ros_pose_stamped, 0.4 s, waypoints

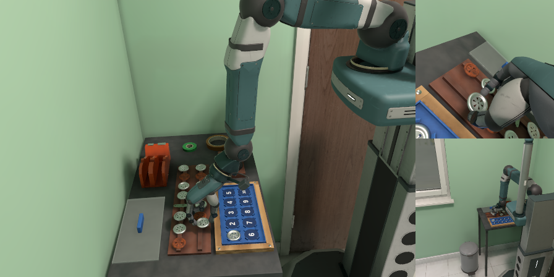R 548 159 867, 0 10 -100, 99 15 2, 20, tips 15 22 124, 15 70 125, 6 43 67. Base. Camera 510 860 1550, 1 -86 -51, -100 3 -6
pose: {position: {x: 0.5476, y: 0.1586, z: 0.8666}, orientation: {x: -0.650, y: -0.759, z: -0.038, w: 0.030}}
gripper: {position: 0.0196}
thumb: {thumb_x: 0.0152, thumb_y: 0.0221, thumb_z: 0.1239}
index: {index_x: 0.0149, index_y: 0.0700, index_z: 0.1251}
middle: {middle_x: 0.0063, middle_y: 0.0434, middle_z: 0.0674}
base: {forward: 0.0000, left: 0.0000, turn_left: 0.000}

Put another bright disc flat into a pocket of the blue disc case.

pose: {position: {x: 0.4781, y: 0.1489, z: 0.8761}, orientation: {x: -0.653, y: -0.756, z: -0.040, w: 0.033}}
gripper: {position: 0.0050}
thumb: {thumb_x: 0.0157, thumb_y: 0.0268, thumb_z: 0.1231}
index: {index_x: 0.0157, index_y: 0.0650, index_z: 0.1242}
middle: {middle_x: 0.0063, middle_y: 0.0433, middle_z: 0.0672}
base: {forward: -0.0002, left: 0.0000, turn_left: 0.000}
